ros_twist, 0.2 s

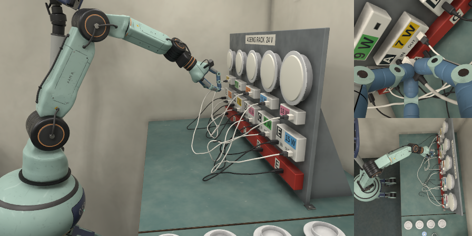R 602 252 1035, 74 5 -67, -66 -13 -74, 5, tips 0 -7 142, 12 3 144, -12 4 144. Base. Camera 349 -893 1252, 6 96 -29, 100 -7 -4

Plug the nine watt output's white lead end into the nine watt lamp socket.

twist: {linear: {x: 0.156, y: 0.025, z: 0.029}, angular: {x: 0.22, y: 0.06, z: -0.42}}
gripper: {position: 0.002}
thumb: {thumb_x: 0.000, thumb_y: 0.000, thumb_z: 0.000}
index: {index_x: 0.000, index_y: 0.000, index_z: 0.000}
middle: {middle_x: 0.000, middle_y: 0.000, middle_z: 0.000}
cmd_vel: {linear: {x: 0.000, y: 0.000}, angular: {z: 0.00}}
